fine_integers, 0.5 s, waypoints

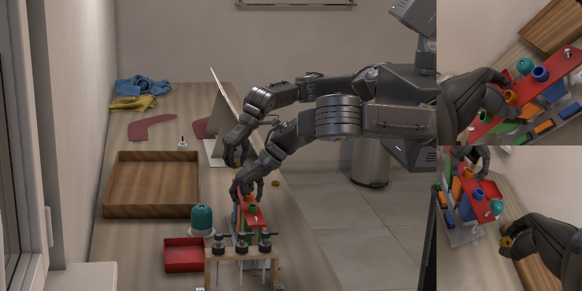R 507 -203 150, 0 0 -100, 87 50 0, 19, tips 13 22 105, 19 54 105, 5 54 106, -8 35 48, -18 34 44. L 509 0 131, 0 -2 -100, -100 0 0, 40, tips 12 -11 105, 20 -64 106, 5 -64 106, -9 -36 47, -18 -35 43. Base. Camera 776 1469 835, -12 -93 -35, -99 12 2
50692,-20293,15046,15773,27166,-3,1928,1310,2207,10456,1946,5350,10481,516,5440,10577,-824,3473,4780,-1813,3426,4358,50854,-7,13117,22083,-22131,261,4042,1238,-1052,10483,2023,-6351,10600,472,-6357,10561,-864,-3621,4710,-1839,-3492,4251,0,0,0

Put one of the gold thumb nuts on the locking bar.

50664,-12498,16789,12351,28891,-39,421,1310,4207,9856,1846,4550,10281,448,4351,10120,-830,3485,4753,-1813,3526,4258,50882,22,13044,22033,-22081,324,5593,1248,-204,10383,2024,-7436,10508,474,-7337,10464,-864,-3421,4910,-1839,-3392,4551,25,-26,-2
